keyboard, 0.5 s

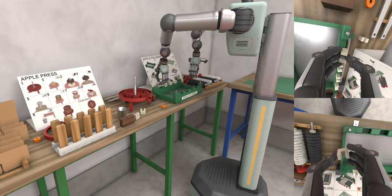R 380 362 1531, 0 100 0, -58 0 -82, 26, tips 0 -22 144, 23 18 146, 0 22 147, -23 18 146. L 99 394 1438, -12 98 14, -75 -18 64, 11, tips 0 14 145, 23 -11 147, 0 -14 147, -23 -10 146. Base. Camera 499, 0 34 94, 100 1 0

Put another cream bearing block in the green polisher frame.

R> x15 L> d4 f13 s1 i3 q3 j1 x11
